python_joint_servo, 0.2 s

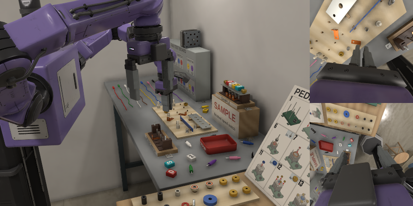R joints 155 54 53 110 87 121 -126, 410 -246 313, 1 0 -100, -76 -65 0, 94. L joints 127 55 45 117 80 83 -8, 449 242 72, 0 0 -100, -58 -81 0, 13. Torso joints 698. Base. Camera 441 -968 545, -3 94 -35, 100 1 -6
right.servo_j([2.711, 0.948, 0.928, 1.919, 1.511, 2.113, -2.192])
right.gripper.move(0.094)
left.servo_j([2.225, 0.961, 0.790, 2.040, 1.392, 1.448, -0.144])
left.gripper.move(0.013)
torso.move(0.698)
base.move(0.000, 0.000, 0.000)

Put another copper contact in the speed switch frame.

left.servo_j([2.209, 0.971, 0.780, 2.039, 1.376, 1.423, -0.124])
